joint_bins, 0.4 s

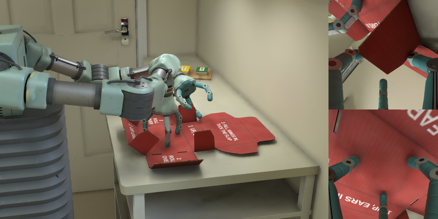R joints 81 12 -84 81 -137 112 123, 532 -9 16, 0 1 -100, 1 100 1, 100, tips 0 -57 146, 48 29 146, -53 31 146. L joints 55 21 -31 60 -108 81 78, 679 82 75, 28 -87 -41, 16 46 -87, 78, tips 0 48 147, 40 -23 146, -40 -23 146. Torso joints 339. Base. Camera 257 -1328 641, 19 91 -37, 98 -21 0

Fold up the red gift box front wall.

128 128 128 129 128 128 128 175 128 128 128 128 128 128 128 128 128 130 139 123 146 135 147 101 141 128 127 128 128 128 128 128 128 128 128 128 128 128
